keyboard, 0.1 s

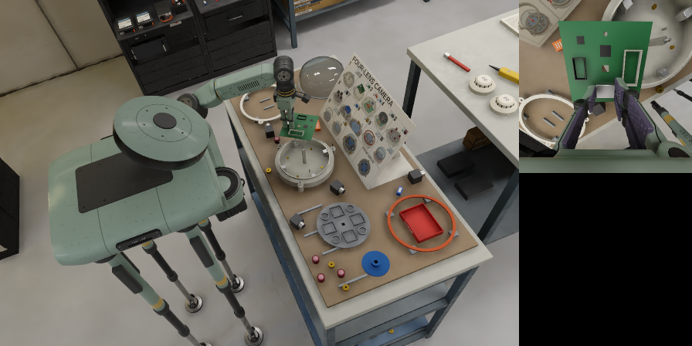R -49 1167 1104, 0 100 0, -32 0 -95, 29. Base. Camera 1312, -11 80 59, 99 14 0

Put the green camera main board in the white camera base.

> d4 r5 s11 e6 x9
